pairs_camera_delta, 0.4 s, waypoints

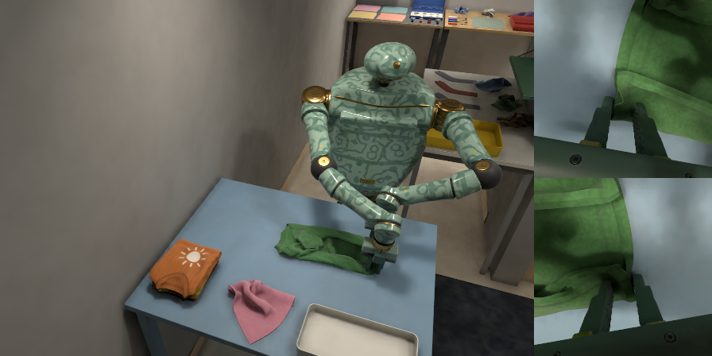R 362 309 1340, -6 78 62, 96 21 -18, 25. L 399 234 1440, -6 79 61, -97 -20 17, 25. Base. Camera 1072, -2 -80 -60

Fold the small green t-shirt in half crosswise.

R: position x=-5 y=+0 z=+2 rotation rx=-0.1 ry=+0.1 rz=+0.1 grip=-9 | L: position x=-5 y=+0 z=+2 rotation rx=+0.1 ry=+0.6 rz=-0.8 grip=-9 | base forward=+0 left=+0 turn_left=+0.0
